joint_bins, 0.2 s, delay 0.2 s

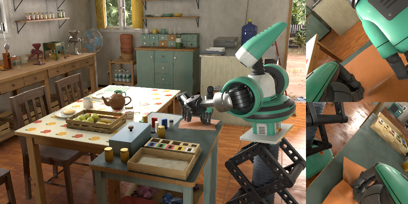R joints 69 59 -77 95 112 -71 -83, 436 -201 819, 0 0 -100, -31 95 0, 0, tips 16 52 118, 22 61 126, 4 61 123, -13 59 121, -27 61 109. L joints 76 -6 -77 44 84 -52 -32, 571 -165 822, -1 -1 -100, -29 96 -1, 0, tips 14 -43 124, 21 -51 126, 4 -48 125, -13 -48 122, -28 -50 109. Torso joints 241. Base. Camera -540 1618 1594, 60 -75 -29, -78 -62 -2

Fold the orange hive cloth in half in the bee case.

129 128 129 127 129 126 128 0 128 128 128 128 127 128 128 127 128 128 128 128 128 128 128 130 129 125 129 131 128 129 19 128 130 128 128 125 128 128 127 128 128 126 128 128 126 128 128 128 128 128
